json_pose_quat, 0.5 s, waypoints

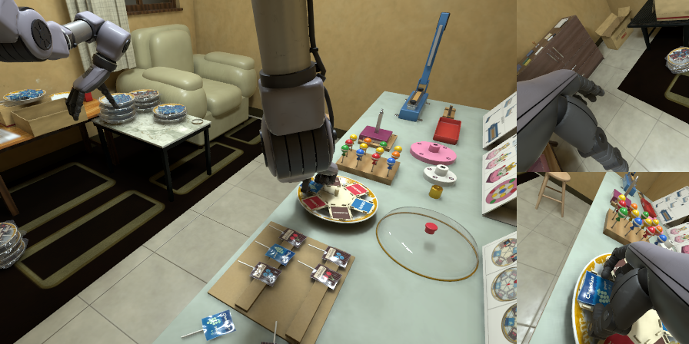R 382 -428 39, 5 4 -100, 68 -73 0, 24, tips 15 19 108, 23 73 109, 5 43 73, -11 40 65, -27 38 58. L 568 236 210, 8 -2 -100, 49 -87 6, 96, tips 15 12 123, 26 -105 124, 5 -106 125, -16 -106 122, -40 -102 103. Base. Camera -368 -214 572, 84 -5 -54, -5 -100 3
{"right": {"position": [0.382, -0.428, 0.039], "rotation": [0.010, -0.930, -0.367, -0.029], "gripper": 0.024, "thumb": [0.015, 0.019, 0.108], "index": [0.023, 0.073, 0.109], "middle": [0.005, 0.043, 0.073], "ring": [-0.011, 0.040, 0.065], "little": [-0.027, 0.038, 0.058]}, "left": {"position": [0.568, 0.236, 0.210], "rotation": [0.020, 0.967, 0.252, 0.035], "gripper": 0.096, "thumb": [0.015, 0.012, 0.123], "index": [0.026, -0.105, 0.124], "middle": [0.005, -0.106, 0.125], "ring": [-0.016, -0.106, 0.122], "little": [-0.040, -0.102, 0.103]}, "base": [0.000, 0.000, 0.000]}

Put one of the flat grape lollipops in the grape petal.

{"right": {"position": [0.382, -0.428, 0.038], "rotation": [0.011, -0.930, -0.366, -0.029], "gripper": 0.030, "thumb": [0.015, 0.015, 0.108], "index": [0.023, 0.078, 0.109], "middle": [0.005, 0.043, 0.074], "little": [-0.027, 0.038, 0.059]}}
